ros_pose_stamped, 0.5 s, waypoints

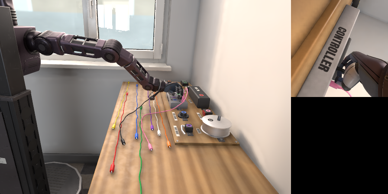R 190 -830 61, -46 -82 -34, 85 -52 9, 0, tips 13 32 89, 15 50 90, 5 38 52, -9 37 47, -18 35 43. Base. Camera -790 -746 420, 93 11 -36, 14 -99 3
pose: {position: {x: 0.1904, y: -0.8300, z: 0.0609}, orientation: {x: 0.726, y: 0.378, z: -0.481, w: 0.314}}
gripper: {position: 0.0000}
thumb: {thumb_x: 0.0132, thumb_y: 0.0322, thumb_z: 0.0888}
index: {index_x: 0.0152, index_y: 0.0502, index_z: 0.0905}
middle: {middle_x: 0.0053, middle_y: 0.0383, middle_z: 0.0522}
ring: {ring_x: -0.0086, ring_y: 0.0368, ring_z: 0.0468}
little: {little_x: -0.0184, little_y: 0.0355, little_z: 0.0427}
base: {forward: 0.0000, left: 0.0000, turn_left: 0.000}

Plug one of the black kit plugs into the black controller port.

pose: {position: {x: 0.1901, y: -0.8292, z: 0.0471}, orientation: {x: 0.726, y: 0.390, z: -0.479, w: 0.301}}
thumb: {thumb_x: 0.0199, thumb_y: 0.0551, thumb_z: 0.0719}
index: {index_x: 0.0218, index_y: 0.0242, index_z: 0.0693}
middle: {middle_x: 0.0053, middle_y: 0.0382, middle_z: 0.0518}
ring: {ring_x: -0.0087, ring_y: 0.0369, ring_z: 0.0467}
little: {little_x: -0.0179, little_y: 0.0346, little_z: 0.0425}
